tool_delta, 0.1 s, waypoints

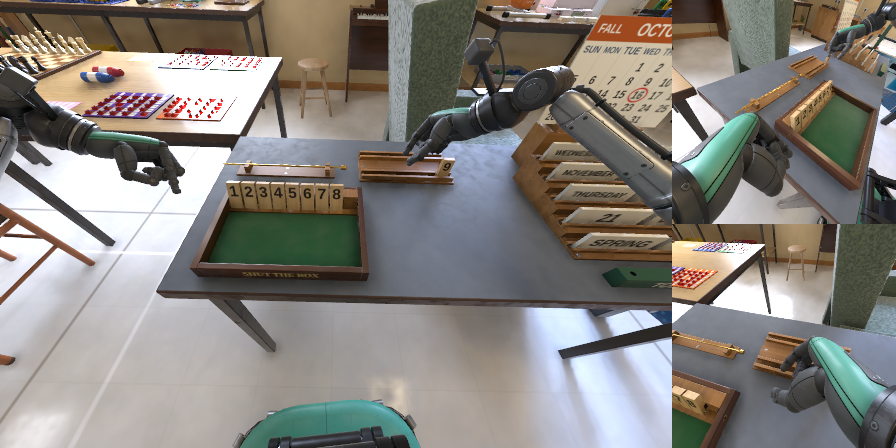R 170 280 427, -58 81 -11, 4 16 99, 16, tips 15 25 124, 15 69 125, 6 43 73, -10 40 65, -21 39 59. L -308 302 329, 52 70 -49, -58 -13 -80, 0, tips 21 -44 81, 18 -48 125, 6 -43 74, -10 -40 66, -22 -39 60. Base. Head -5 33. Camera 386, 2 77 63, 100 -3 0

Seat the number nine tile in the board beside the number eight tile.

R431534449495500496501t500499500i500500500m500500500r500500502l500500501 L501500500501501499500t500500500i500500500m500500500r500500500l500500500 B500501500 E502499
